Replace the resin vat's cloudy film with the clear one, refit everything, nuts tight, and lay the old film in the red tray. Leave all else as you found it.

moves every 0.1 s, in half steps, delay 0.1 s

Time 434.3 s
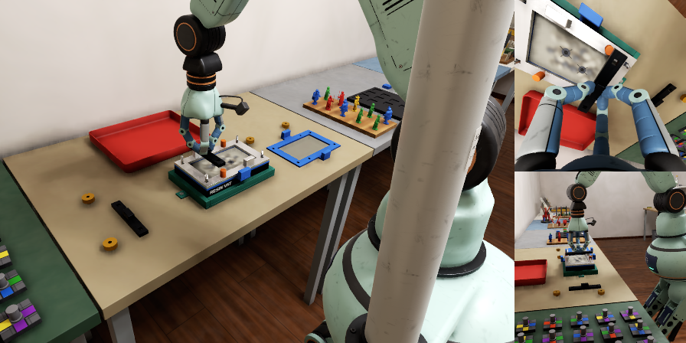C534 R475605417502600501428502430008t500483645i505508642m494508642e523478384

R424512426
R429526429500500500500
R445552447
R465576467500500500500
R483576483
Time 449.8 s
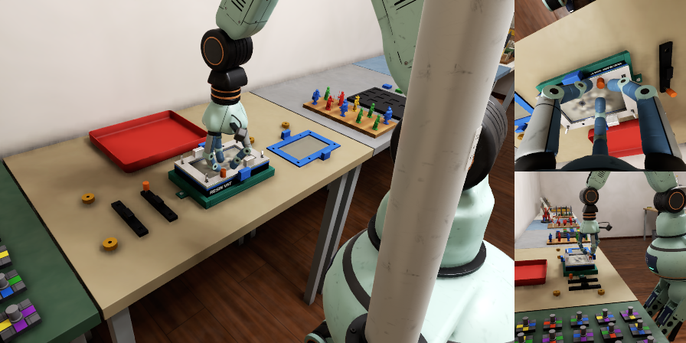C534 R492608415501600500401501512027t500479647i519510646m482511647e530473384

R500510497
R500522497
R500524500500502500500
R500520500
R500512500
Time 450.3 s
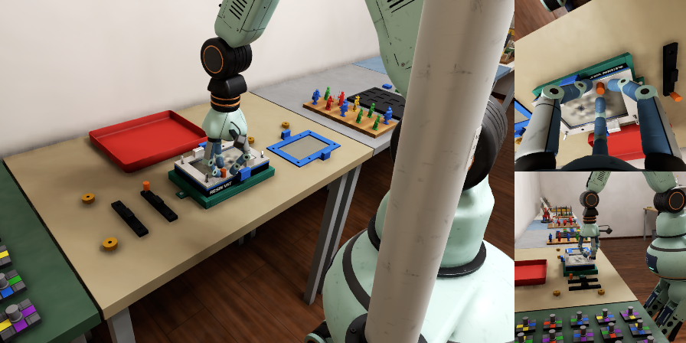C534 R492612414501600499401501513027t500479647i519510646m482511647e528475386

hold
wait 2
Rt500505500i496499501m504497500
hold
Rt500505500i496498500m504497500
Rt500505500i495497500m505498500
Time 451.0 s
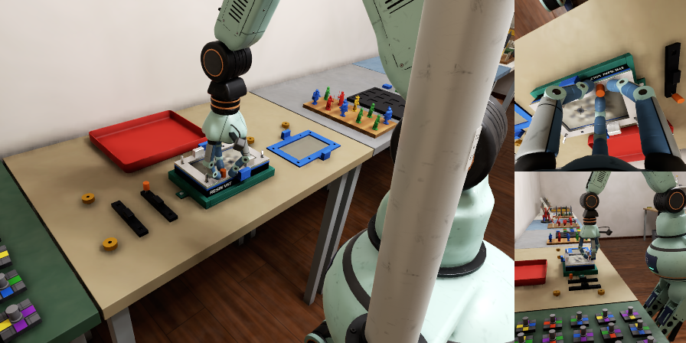C534 R492613414501600499401501513021t500482647i516510647m484509647e527476386

Rt500505500i495497500m505498500
Rt500505500i495497500m505498500
Rt500501500i495497500m500500499
Rt500506496i492495495m508495495
Rt500517490i479488485m522487485
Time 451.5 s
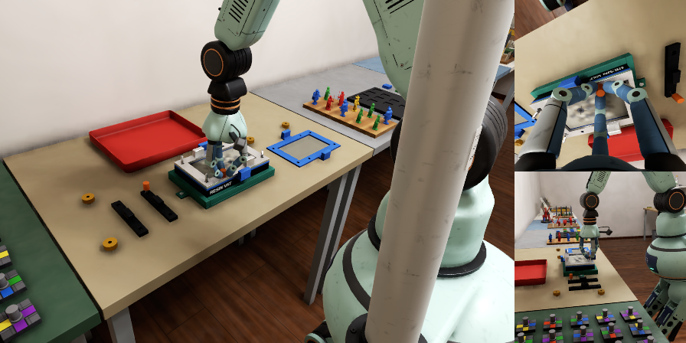C534 R492613414501600499401501513010t500487647i511506648m488507647e527476386

Rt500522487i474485479m527485480
Rt500520488i475486481m526485481
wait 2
R500488500
R500476500
R500464500t500522486i473484477m528484478
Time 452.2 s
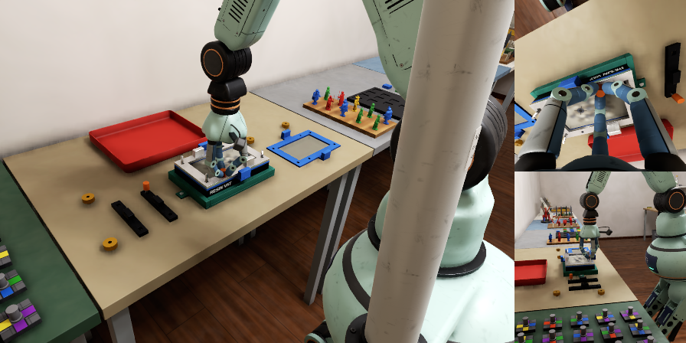C534 R492613414501600499401501513008t500489646i510506646m489506646e528476386

R500460500t500521487i474485479m527485480
R500476500t500519489i476486482m525486482
hold
hold
hold
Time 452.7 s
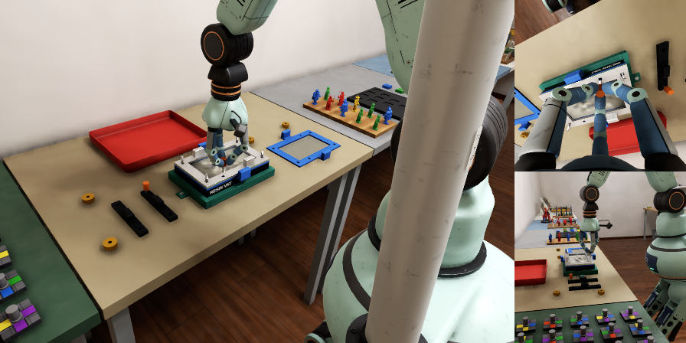C534 R492606414501600500401501513008t500489646i510506646m489506646e532472383

R500498500
hold
hold
hold
R489484491
R474470477
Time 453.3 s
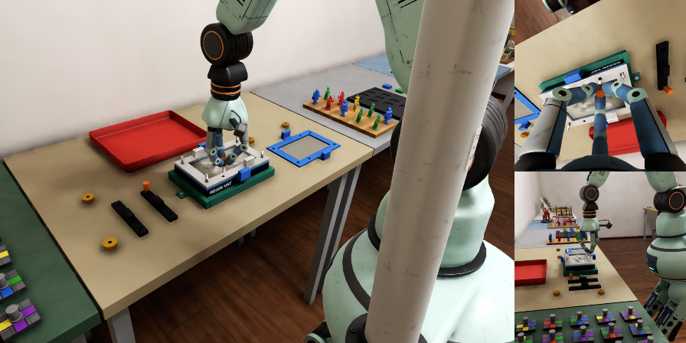C534 R492606414501600499401501513008t500489646i510506646m489506646e532472383

R453474456
R433486439
R421498431
R421510431t500522486i473484478m528484478
R433538439t500525484i470483474m531482474
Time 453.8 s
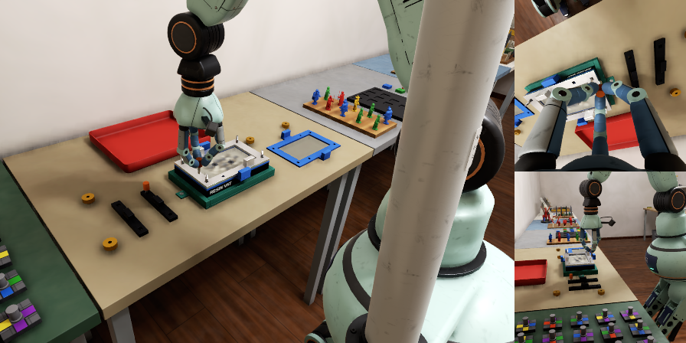C534 R477601402501600500401501513008t500489646i510506646m489506646e528472377

R449562452t500527482i468481471m534481471
R470564473
R488554489499500501500
R497530497
R500510500t500522487i473484478m528484478
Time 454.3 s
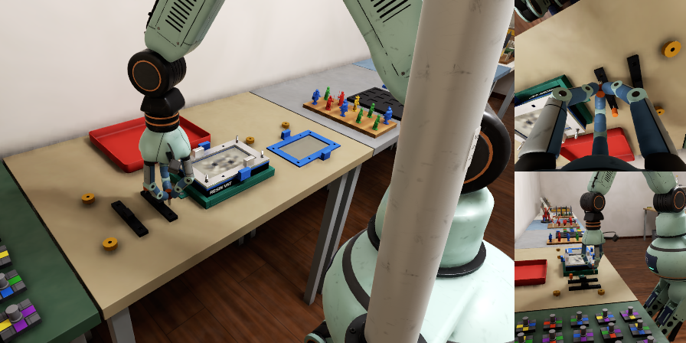C534 R465614391501600500401501512007t500489646i510506646m489506646e514481376

Rt500519489i476486482m525486482
hold
hold
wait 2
R500510500
R500518500
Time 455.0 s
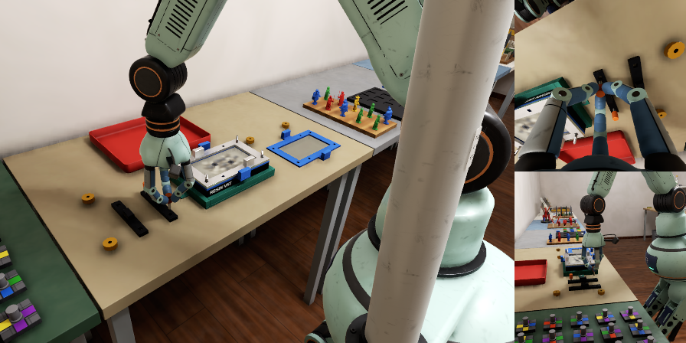C534 R465616391501600499401501513007t500489646i510506646m489506646e513481377

R500516500
R500510500
R500510500
R500510500
R500512500
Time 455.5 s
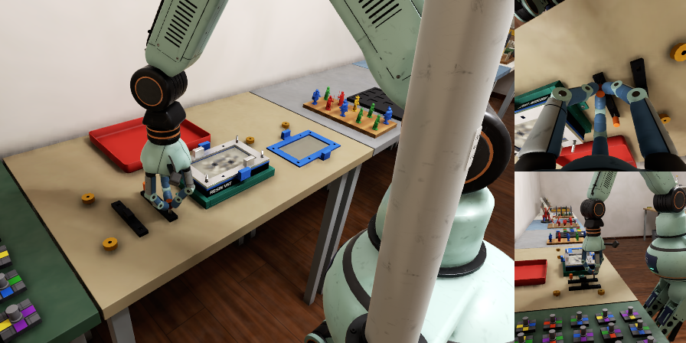C534 R466620391501600499401501512007t500489646i510506646m489506646e511483378

R500512500
R500508500
hold
Rt499522486i472485477m528484478
Rt499524484i469483474m531482475
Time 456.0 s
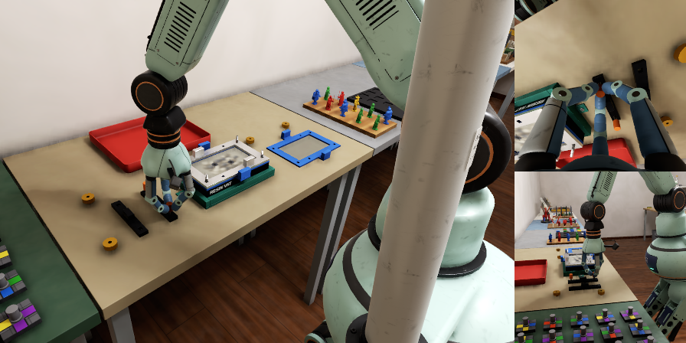C534 R466622391501600499401501513007t500489646i510506646m489506646e510485378

Rt499527482i467482470m533480471
Rt499526482
Rt499526482
Rt499526482
Rt499520488i474485480m527485480
Rt500507497i490494495m510494495
Rt500499500i501500500m499500500
Rt500497500i502502500m497501500
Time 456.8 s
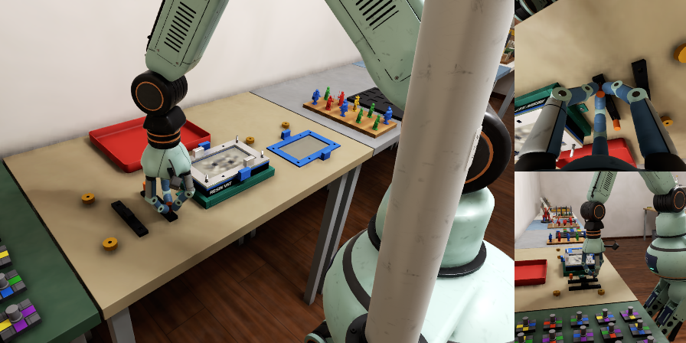C534 R465622391501600500401501513010t500488646i511506647m488507647e510485378

Rt500496499i504502499m496502499
Rt500492500i507504500m494504500
R500500500i507504500
Ri504502501m497502501
hold
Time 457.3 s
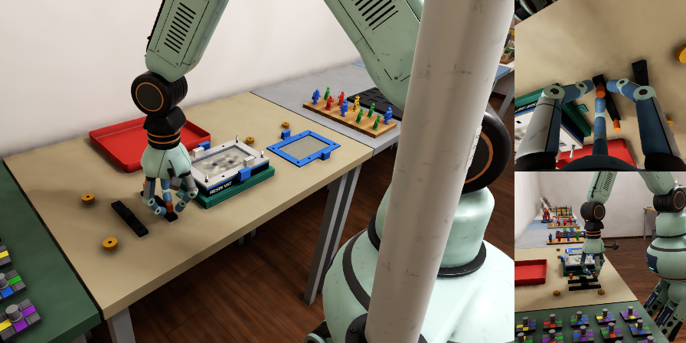C534 R466622391501600499401501513025t500480646i517510646m482510646e510485378

R500498500
hold
hold
hold
hold
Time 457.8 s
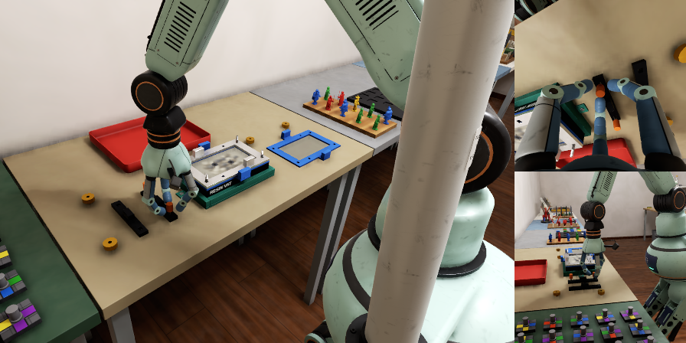C534 R466622391501600499401501512026t500479646i518511647m481511647e510485378

hold
R500488500t500496501i503502500m497502500
R501474501i504502500
R504462502500504500500m497502500
R508456506500510500500
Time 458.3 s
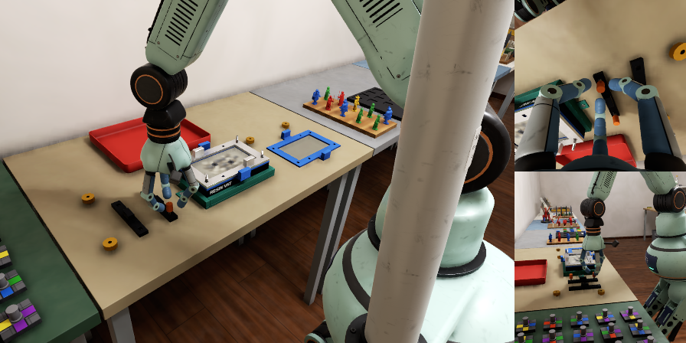C534 R466618391501600500401501513032t500476647i521512647m479512647e511483377

R523452523500518500500
R539452541500524500500
R555466556500530500500
R564484563500532500500
R568496568500532497500
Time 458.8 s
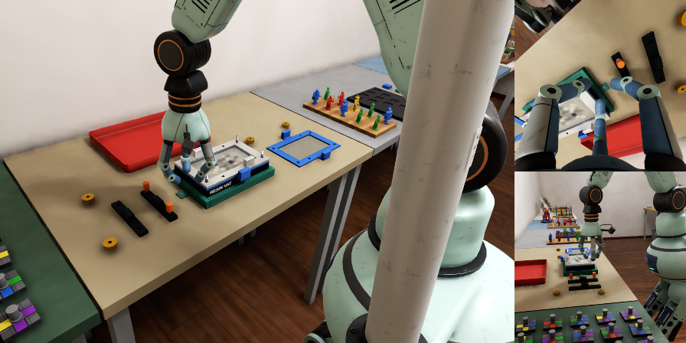C534 R476607401500600499406500534035t500475647i522513647m478513647e523475378

R570500569500532497500
R568500568501530499500
R568500568501530499500
R567500564501530499500
R562502560501528499500
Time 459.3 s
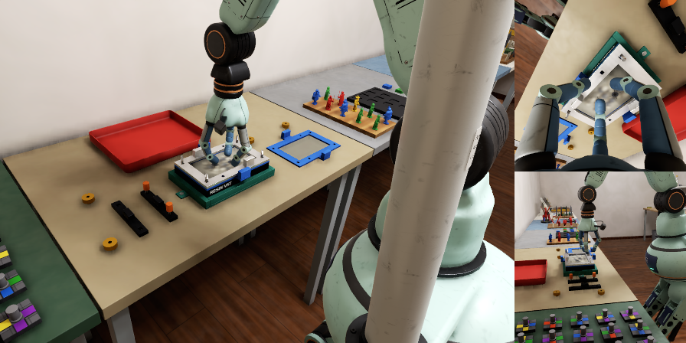C534 R495606420501600499420501560035t500475647i522513647m478513647e532473385

R549502550500522500500
R535504533500516500500
R517502517501510499500
R505500506
R500500500
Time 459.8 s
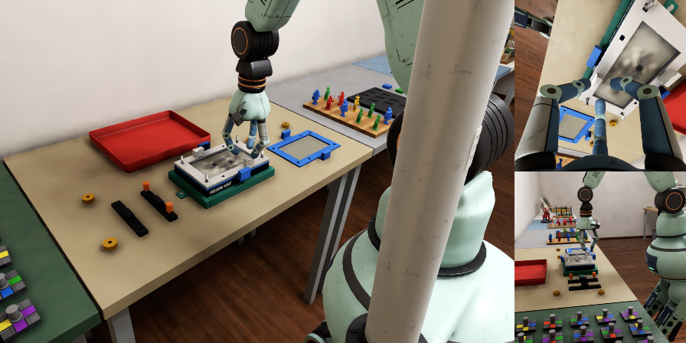C534 R505607429500600499431501572035t500475647i522513647m478513647e536473389

hold
hold
hold
hold
R500516500
R500532500
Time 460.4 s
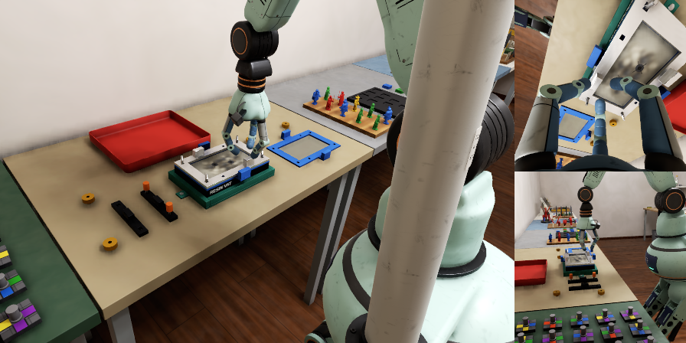C534 R505607429501600499431501572035t500475647i522513647m478513647e536473389

R500536500
R500530500
R500516500
hold
R500500500
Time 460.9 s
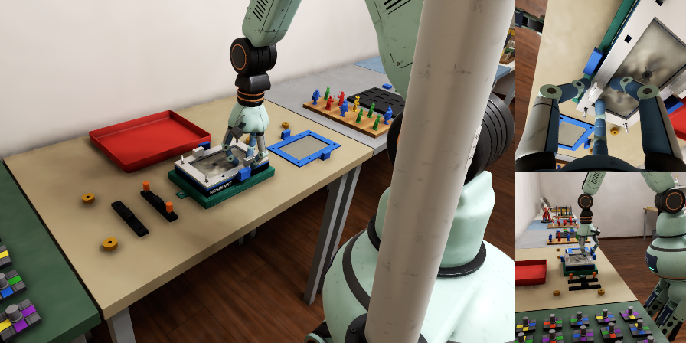C534 R505614429501600499431501572035t500475647i522513647m478513647e532477394

hold
Rt500506500i495497500m505497500
hold
Rt500506500i495497500m505497500
Rt500506499i495497499m505497499
Rt500501499i495497499m505497499
Ri499499499m505497499
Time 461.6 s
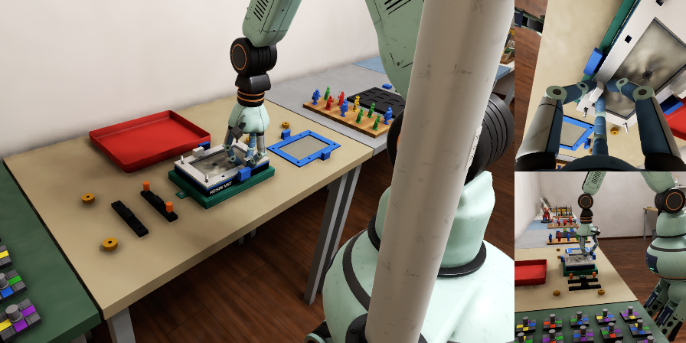C534 R505614429501600499431501572022t500481647i516510647m483510647e532477394

Rm504497500
Ri501500500m504497500
Rm505496500
Rm505496499
Rm506495499
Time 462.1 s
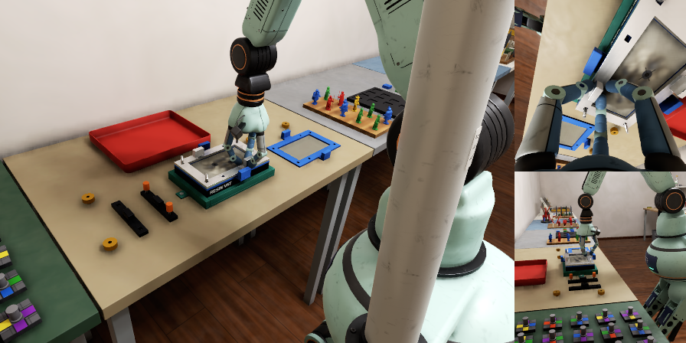C534 R505615429501600499431501572019t500480647i515509646m488509648e532477394

Rm502497499
Rt500515493i483490490m518487487
Rt500528484i468481475m532479470
Rt500536475i463478463m538474456
Ri471482471m533473460
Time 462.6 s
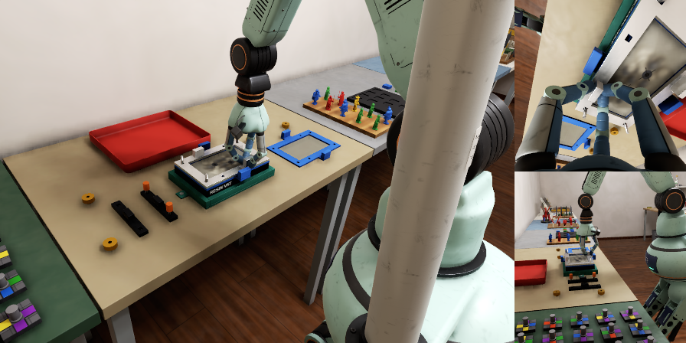C534 R505615429501600499431501572008t500482646i507505642m496508645e532477394

Ri469481469m532473461
Rm531472462
hold
R500500500500498500500
R500498500501498507500
R501496501502498511500
R501490501m533474460
